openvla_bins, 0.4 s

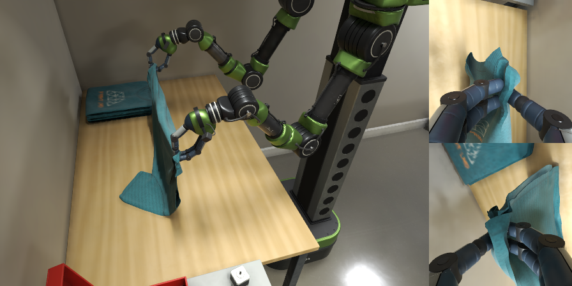R -264 -329 1318, -55 76 35, 83 46 30, 2, tips 0 -11 144, 12 9 147, -12 9 146. L -100 32 889, -54 76 35, -82 -39 -42, 0, tips 0 12 145, 12 -4 146, -12 -5 146. Base. Camera 1716, 1 -77 -64

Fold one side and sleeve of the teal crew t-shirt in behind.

125 121 119 130 127 129 0 128 128 128 128 128 128 128 128 128 128 127 127 130 128 128 0 128 128 128 128 128 128 128 128 128 128 128 128
